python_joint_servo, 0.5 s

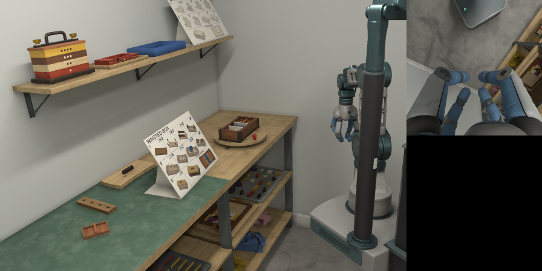R joints 47 -19 -3 117 0 66 -44, 439 -258 152, 0 0 -100, 96 29 0, 31, tips 0 -25 158, 24 0 157, 0 25 157, -25 0 158. Torso joints 579. Base. Camera -750 964 817, 86 -38 -35, -43 -90 -9
arm.servo_j([0.814, -0.339, -0.055, 2.035, 0.000, 1.160, -0.773])
arm.gripper.move(0.031)
arm.move_thumb(0.000, -0.025, 0.158)
arm.move_index(0.024, 0.000, 0.157)
arm.move_middle(0.000, 0.025, 0.157)
arm.move_ring(-0.025, 0.000, 0.158)
torso.move(0.579)
base.move(0.000, 0.000, 0.000)

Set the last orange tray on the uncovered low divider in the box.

arm.servo_j([0.818, -0.338, -0.057, 2.035, -0.002, 1.162, -0.776])
arm.move_index(0.025, 0.000, 0.157)
base.move(-0.017, 0.000, 0.034)
